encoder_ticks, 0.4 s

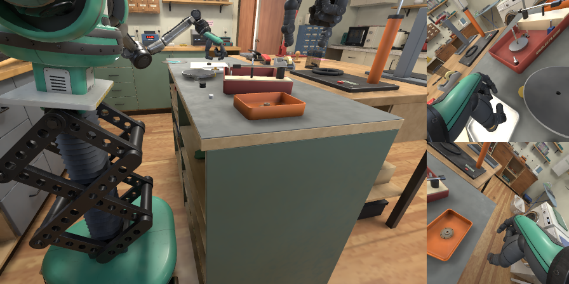R joints 123 79 -96 117 79 -74 41, 503 -307 1045, -1 1 -100, 100 -1 -1, 35, tips 15 12 124, 15 81 126, 6 43 74, -10 40 66, -21 39 60. L joints 28 45 14 97 70 -92 -28, 507 389 920, -1 -10 -99, -84 55 -5, 14, tips 17 -26 107, 17 -68 108, 6 -43 75, -10 -40 66, -22 -39 60. Torso joints 214. Base. Camera 233 -687 1057, 21 86 -47, 97 -24 1
3442,2946,957,3380,2947,1201,2511,35,15,12,124,15,81,126,6,43,74,-10,40,66,-21,39,60,2362,2554,2207,3155,2847,997,1727,14,17,-26,107,17,-68,108,6,-43,75,-10,-40,66,-22,-39,60,214,0,0,2048

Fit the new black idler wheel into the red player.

3442,2946,957,3380,2947,1200,2511,35,15,13,124,15,82,126,6,43,74,-10,40,66,-22,40,59,2458,2596,2163,2950,2904,979,1454,14,17,-27,107,17,-68,108,6,-44,74,-10,-40,66,-21,-39,60,214,0,0,2048
